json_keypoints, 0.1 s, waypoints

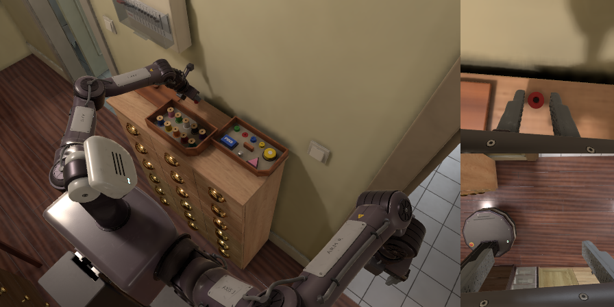R 348 -529 279, 0 0 -100, 0 -100 0, 110. L 710 363 37, 48 -4 -88, -8 -100 0, 31. Base. Camera -11 -400 1087, 44 35 -83, 59 -80 -2
{"right": {"points": [348.8, -528.9, 398.9, 348.5, -463.7, 279.1, 348.5, -593.7, 278.8]}, "left": {"points": [653.0, 367.6, 142.1, 708.4, 337.4, 36.8, 712.3, 388.3, 36.7]}, "base": [0.0, 0.0, 0.000]}

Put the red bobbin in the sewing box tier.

{"right": {"points": [348.6, -529.0, 398.9, 348.4, -463.8, 278.9, 348.4, -593.8, 278.8]}, "left": {"points": [653.1, 367.7, 130.1, 708.4, 337.6, 24.8, 712.3, 388.4, 24.7]}, "base": [0.7, -0.2, -0.001]}
